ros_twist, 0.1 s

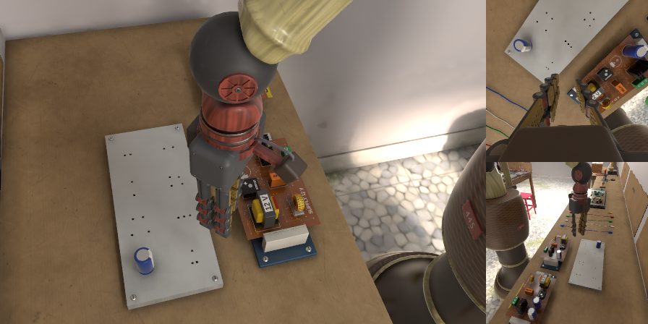R 611 22 112, 0 -1 -100, -53 -85 1, 32. Camera 638 355 676, -8 -59 -80, -100 5 7

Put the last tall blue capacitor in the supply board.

twist: {linear: {x: 0.234, y: 0.083, z: 0.004}, angular: {x: -0.02, y: 0.00, z: 1.53}}
gripper: {position: 0.038}
